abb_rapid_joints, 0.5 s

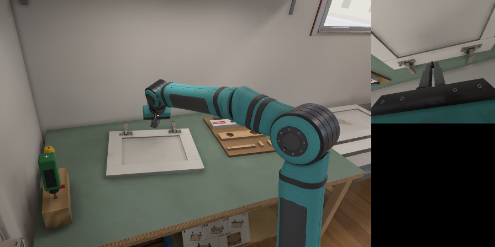R joints -15 9 97 -18 51 39, 815 150 914, 45 -13 -88, 26 96 -1, 8. Base. Camera -115 524 1512, 75 -43 -50, -45 -89 8
MoveAbsJ [-15.3,8.7,97.1,-18.3,51.0,39.1], vmax, fine, tool0;
g_MoveTo 7.8;
Set_base [0.0,0.0,0.0];

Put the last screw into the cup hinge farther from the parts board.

MoveAbsJ [-22.1,17.8,85.8,-20.5,55.0,46.0], vmax, fine, tool0;
g_MoveTo 0.0;
Set_base [-0.1,-0.1,0.0];
